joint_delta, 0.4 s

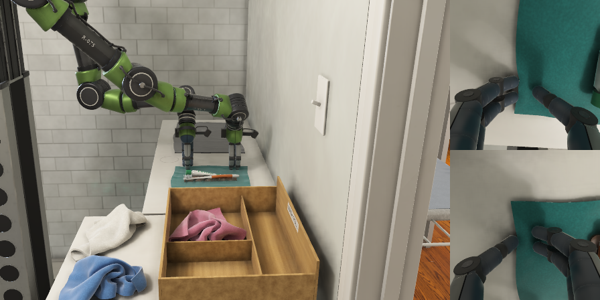R joints -21 39 39 40 -67 98, 637 63 18, 1 0 -100, 0 -100 0, 17, tips 0 -17 146, 12 17 146, -12 17 146. L joints -11 2 94 39 -87 103, 472 69 18, 0 -1 -100, 0 -100 1, 17, tips 0 18 145, 12 -17 147, -12 -15 147. Torso joints 695. Base. Camera 495 -1484 602, 7 94 -32, 100 -7 1

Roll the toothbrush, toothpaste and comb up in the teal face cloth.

R506495505503496495487t500508500i500493500m500494500 L491503494496507506486t500493500i500508500m500508500 B500500500
